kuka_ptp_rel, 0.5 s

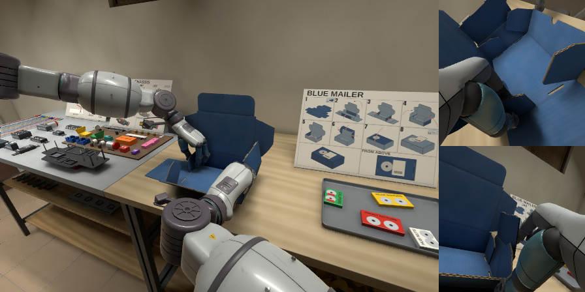R joints 28 41 -62 125 -47 -82 99, 563 -120 921, 70 -1 -71, 66 -36 66, 55, tips 21 6 155, 21 109 157, 8 54 90. L joints 84 40 -94 80 113 -48 -69, 711 114 873, 7 -2 -100, 3 100 -1, 0, tips 19 -47 152, 28 -64 153, 6 -65 153. Torso joints 548. Base. Camera 116 -264 1279, 82 38 -43, 40 -92 -4

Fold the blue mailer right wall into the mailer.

R: PTP_REL {A1 0.84, A2 -1.01, A3 1.34, A4 1.16, A5 4.15, A6 -2.13, A7 -2.92}
R: GRIP(12.7)
R: SET_thumb({thumb_x 2.0, thumb_y 19.0, thumb_z -5.4})
R: SET_index({index_x 2.9, index_y -24.4, index_z -7.7})
R: SET_middle({middle_x 1.0, middle_y 0.5, middle_z -6.9})
